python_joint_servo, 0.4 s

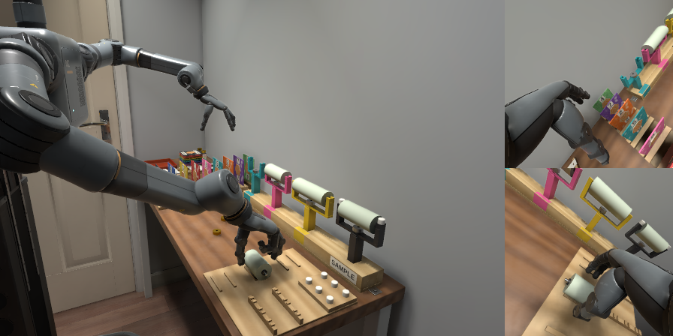R joints 21 75 -58 106 30 -30 54, 540 -323 46, 0 1 -100, 98 18 0, 66, tips 17 4 124, 27 88 125, 6 87 125, -13 40 67. L joints 61 94 -68 106 -100 43 -152, 560 290 253, 0 0 -100, -99 12 0, 96, tips 17 13 122, 29 -106 123, 6 -107 125, -18 -107 121. Torso joints 740. Base. Camera 325 -980 476, 28 92 -29, 96 -28 2
right.servo_j([0.365, 1.307, -1.014, 1.846, 0.524, -0.525, 0.940])
right.gripper.move(0.066)
right.move_thumb(0.017, 0.004, 0.124)
right.move_index(0.027, 0.088, 0.125)
right.move_middle(0.006, 0.087, 0.125)
right.move_ring(-0.013, 0.040, 0.067)
left.servo_j([1.060, 1.636, -1.185, 1.855, -1.739, 0.757, -2.650])
left.gripper.move(0.096)
left.move_thumb(0.017, 0.013, 0.122)
left.move_index(0.029, -0.106, 0.123)
left.move_middle(0.006, -0.107, 0.125)
left.move_ring(-0.018, -0.107, 0.121)
torso.move(0.740)
base.move(0.000, 0.000, 0.000)

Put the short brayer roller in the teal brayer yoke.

right.servo_j([0.352, 1.264, -1.019, 1.798, 0.492, -0.507, 0.934])
right.gripper.move(0.055)
right.move_thumb(0.017, 0.010, 0.124)
right.move_index(0.027, 0.080, 0.125)
right.move_middle(0.006, 0.078, 0.125)
